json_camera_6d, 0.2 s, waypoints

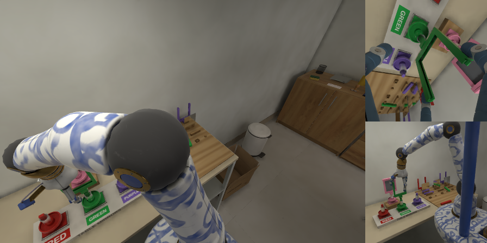R -377 209 539, -19 55 81, -55 -75 38, 115, tips 0 -64 146, 57 32 146, -57 33 146. Base. Camera 1619, 0 -76 -65
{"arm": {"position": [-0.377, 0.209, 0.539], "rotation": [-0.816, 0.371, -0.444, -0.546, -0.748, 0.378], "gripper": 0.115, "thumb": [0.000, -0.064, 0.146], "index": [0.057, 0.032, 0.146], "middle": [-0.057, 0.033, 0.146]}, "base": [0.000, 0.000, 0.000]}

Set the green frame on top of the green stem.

{"arm": {"position": [-0.377, 0.215, 0.543], "rotation": [-0.815, 0.371, -0.445, -0.546, -0.748, 0.378], "gripper": 0.100, "thumb": [0.000, -0.064, 0.146], "index": [0.038, 0.030, 0.147], "middle": [-0.039, 0.030, 0.147]}, "base": [0.000, 0.000, 0.000]}
